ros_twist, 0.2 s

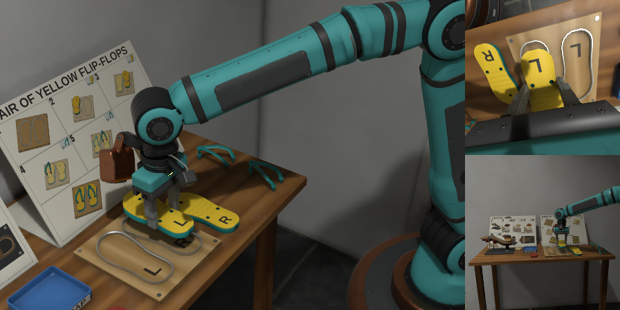R 610 448 75, 0 0 -100, 15 99 0, 54. Camera 108 1208 827, 35 -75 -56, -90 -43 1

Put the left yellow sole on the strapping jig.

twist: {linear: {x: 0.009, y: 0.208, z: -0.021}, angular: {x: 0.00, y: 0.00, z: 0.00}}
gripper: {position: 0.040}
